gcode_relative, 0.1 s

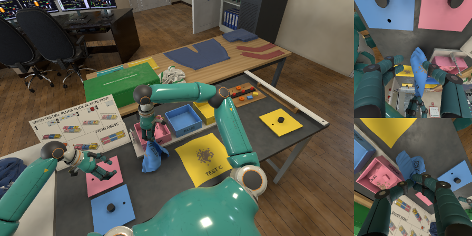R 443 10 233, 3 6 -100, -78 62 1, 0, tips 0 -7 143, 12 7 145, -12 7 145. L 407 218 183, 0 -49 -87, 100 1 0, 39, tips 0 29 145, 12 -27 147, -12 -27 146. Base. Camera -85 67 850, 66 -24 -71, -42 -90 -9

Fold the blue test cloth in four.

T1 G91 G1 X0.1 Y2.5 Z10.2 A0.6 B-0.5 C-2.9 S0.0
T2 G91 G1 X-0.3 Y-0.2 Z0.6 A-1.9 B0.0 C0.0 S41.7
T2 M100 (thumb) 0.0 1.2 0.0
